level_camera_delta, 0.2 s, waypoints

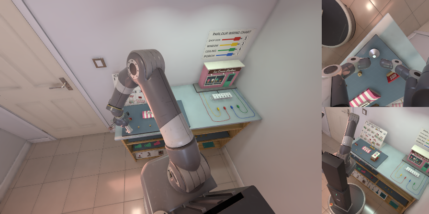R -273 817 437, -2 100 2, -77 -3 63, 19, tips 0 -22 158, 30 125 157, 0 20 160, -30 125 157. Base. Head -21 52. Camera 882, 0 78 62, 100 0 0

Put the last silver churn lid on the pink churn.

R501512500500500500501t500500500i500500500m500500500r500500500 B500500500 E500500
